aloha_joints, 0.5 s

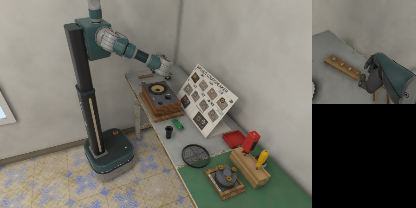R joints 60 37 -88 94 83 -37 -28, 489 24 35, 2 9 -100, 22 97 9, 8, tips 17 31 106, 18 64 108, 6 43 74, -10 40 66, -22 39 60. Torso joints 771. Base. Camera -392 -1242 898, 47 63 -62, 82 -57 3
[1.045, 0.646, -1.538, 1.647, 1.454, -0.643, -0.492, 0.08, 0.017, 0.031, 0.106, 0.018, 0.064, 0.108, 0.006, 0.043, 0.074, -0.010, 0.040, 0.066, -0.022, 0.039, 0.060, 0.771, 0.000, 0.000, 0.000]

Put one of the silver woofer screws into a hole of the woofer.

[1.022, 0.650, -1.547, 1.658, 1.431, -0.625, -0.490, 0.08, 0.017, 0.030, 0.106, 0.017, 0.064, 0.107, 0.006, 0.043, 0.075, -0.011, 0.040, 0.066, -0.022, 0.039, 0.060, 0.771, 0.000, 0.000, 0.000]
